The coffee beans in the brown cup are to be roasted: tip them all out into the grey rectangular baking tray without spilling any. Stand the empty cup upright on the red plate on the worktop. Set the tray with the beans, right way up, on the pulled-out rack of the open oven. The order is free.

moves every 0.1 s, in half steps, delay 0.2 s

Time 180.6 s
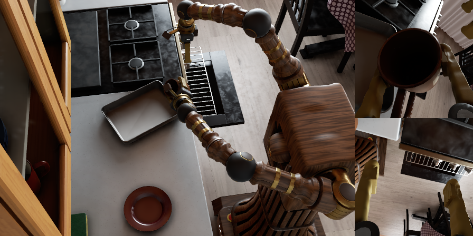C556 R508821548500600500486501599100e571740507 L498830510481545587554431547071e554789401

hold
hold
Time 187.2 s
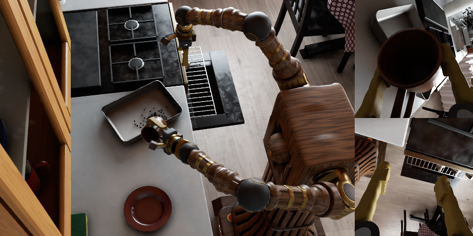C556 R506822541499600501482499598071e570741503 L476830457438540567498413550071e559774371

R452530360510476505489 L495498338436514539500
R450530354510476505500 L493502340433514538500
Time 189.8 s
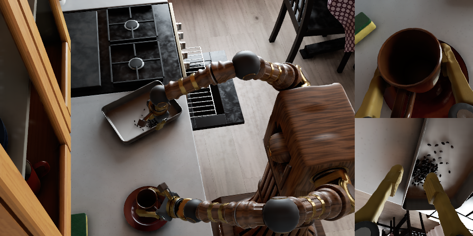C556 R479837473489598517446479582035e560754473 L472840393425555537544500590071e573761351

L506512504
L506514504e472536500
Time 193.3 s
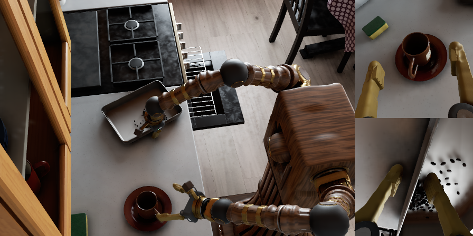C556 R475855474489598517446479582035e552764474 L492818383424554536543500590100e598747341

R504498500500500500466
hold
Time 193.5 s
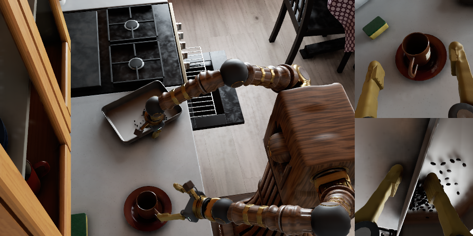C556 R475855474489598517446479582035e552764474 L492818383425555536543500590100e598747341

hold
hold
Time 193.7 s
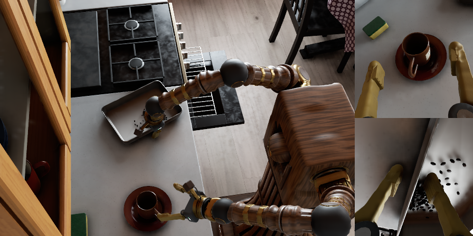C556 R475855474489598517446479582032e552764474 L492818383425555537543500590100e599747341

hold
hold
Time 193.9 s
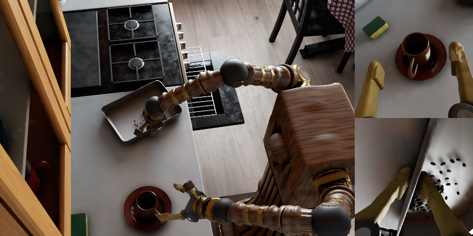C556 R475855474489598517446479582003e552764474 L492818383425555537543500590100e599747341

hold
hold
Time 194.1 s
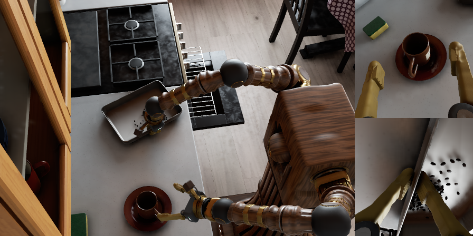C556 R475855474489598517446479582002e552764474 L492818383425555537543500590100e599747341

hold
Re471530524
Re466528545
Re459530562
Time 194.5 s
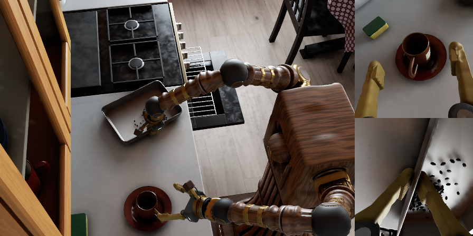C556 R475855474489598517446479582002e552764474 L492818383425555537543500590100e599747341

Re458534569
Re458538569
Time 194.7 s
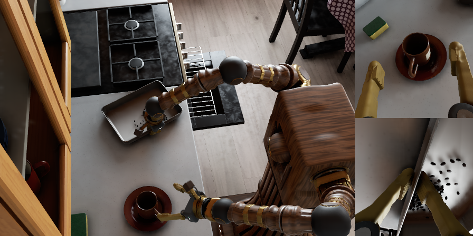C556 R475855474489598518446479582002e551763476 L492818383425555537543500590100e598747341

Re458542569
R504498500e457548567
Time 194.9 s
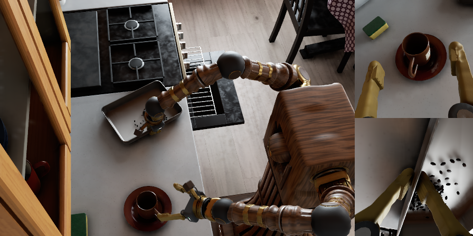C556 R475855474489598518446479581002e549763481 L492818383425555537543500590100e599747341

Re459554567
Re459560562
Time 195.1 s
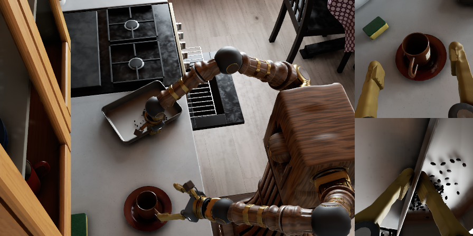C556 R475855474489598518446479581002e548763487 L492818383425555537543500590100e599747341

Re460566560
Re461572555
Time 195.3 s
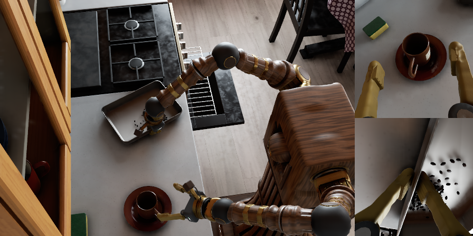C556 R475855474489598518446479581002e546764493 L492818383425555537543500590100e598747341

Re462578553
Re464580546
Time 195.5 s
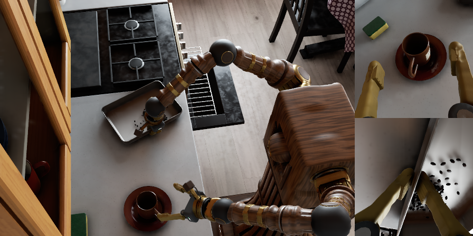C556 R475855474489598518446479581002e544767499 L492818383425555537543500590100e598747341

Re466584540
Re468588533
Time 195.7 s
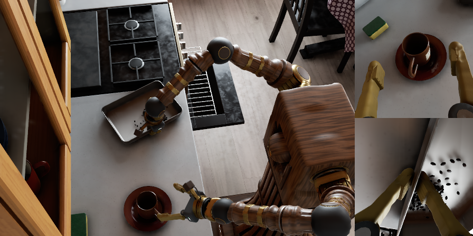C556 R475855474489598518446479581002e542770504 L492818383425555537543500590100e599747341

Re469592526
Re473592519
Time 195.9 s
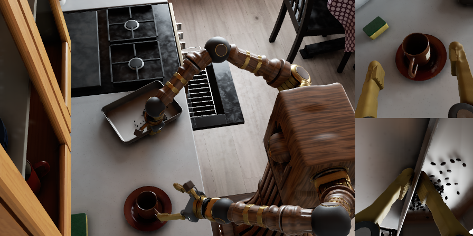C556 R475855474489598518446479581002e541774509 L492818383425555537543500590100e599747341

Re476588511
R505496502501500504500
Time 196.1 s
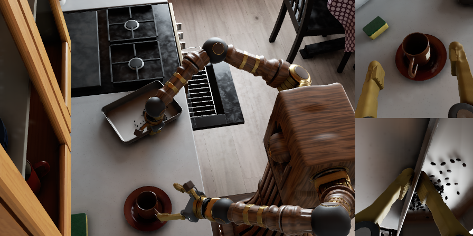C556 R475855474489598518446479581002e539780514 L492818383425555537543500590100e599747341

R505496502507500506500e485544484
R504496500512500510500
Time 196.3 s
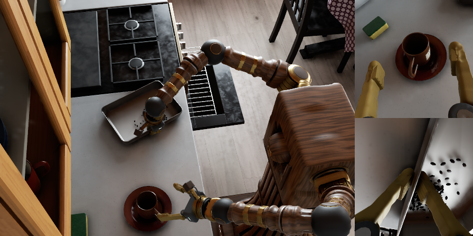C556 R475855474489598518446479581002e538785517 L492818383425555537543500590100e599747341

R504494500518500515500
R506486504523500517500
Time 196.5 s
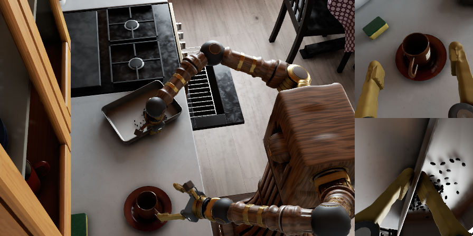C556 R475855474488597519446477581002e537788518 L492818383425555537543500590100e599747341

R507478508529498519500
R515466518529496519500
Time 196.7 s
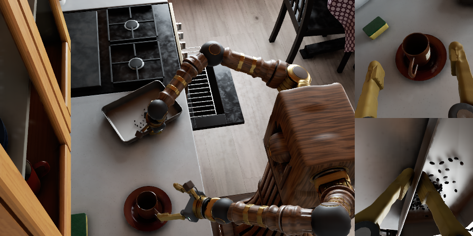C556 R475855474484596524447471580002e537788518 L492818383425555537543500590100e599747341

R523456528526492518500
R537448546520488514500e513478523
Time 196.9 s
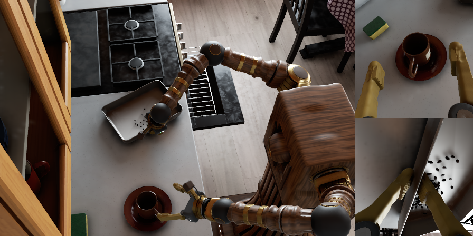C556 R475853475479593531449463577003e537786516 L492818383425555537543500590100e599747341

R550444565514484510500
R566446584508478505500
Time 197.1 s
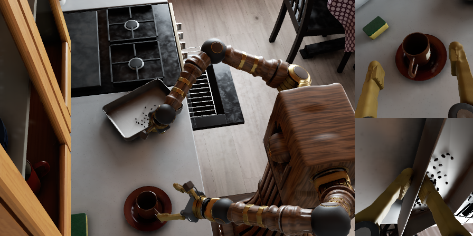C556 R477850477474589537449455573003e538783516 L492818383425555537543500590100e598747341

R576450600505472502500
R584458616503468501500e568496630
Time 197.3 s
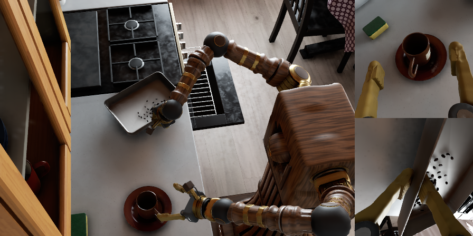C556 R480846482469587538447451569003e541780521 L492818383425555537543500590100e599747341

R589468629502464499500e583514642
R588478638502462499500e598536647
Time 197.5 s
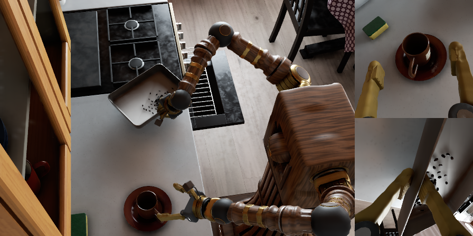C556 R486842490465587536442450564003e546777531 L492818383425555537543500590100e599747341

R586484643504460499500e611554642
R583490646504460499500
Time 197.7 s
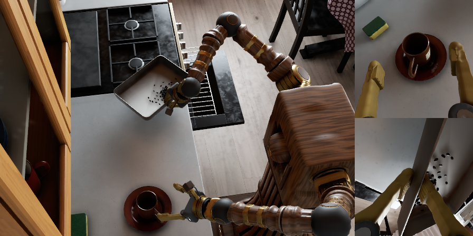C556 R493840501462587532435450558003e553777544 L492818383425555537544500590100e599747341

R581494647502462499500
R583496646502462499500
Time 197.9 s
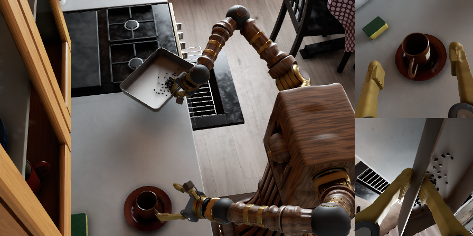C556 R499839512458587528429450550003e563781557 L492818383425555537544500590100e599747341

R586498643502462499500
R592498638503464501500
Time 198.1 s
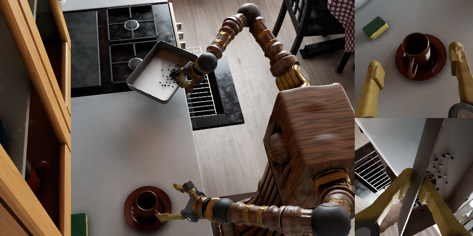C556 R505838523456587523424450541003e576788569 L492818383425555537544500590100e599747341

R601498633503464501500e638652525
R609498630503466501500e631640502
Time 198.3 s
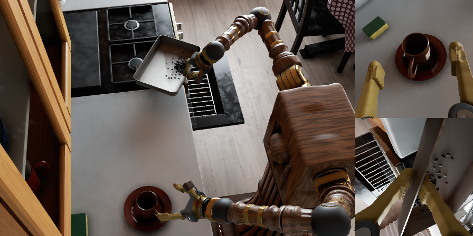C556 R512838535454587518420450533003e589800577 L492818384425555537544500590100e599747341

R616500627502466499500e620618485
R620502626502468499500
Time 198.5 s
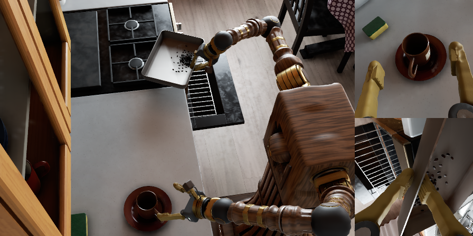C556 R519838545452587513417450524003e602815580 L492818384425555537544500590100e599747341

R621504623503468501500
R623506623501468502500e603546468
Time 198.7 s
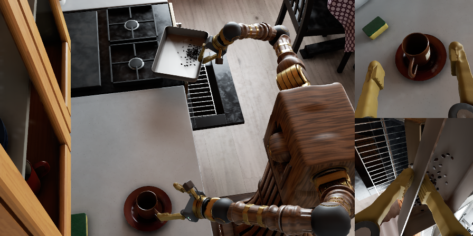C556 R528838555451587508415450516003e614827579 L492818384425555537544500590100e598747341

R622508621501470502500e603514472
R617516618501472502500e597494474
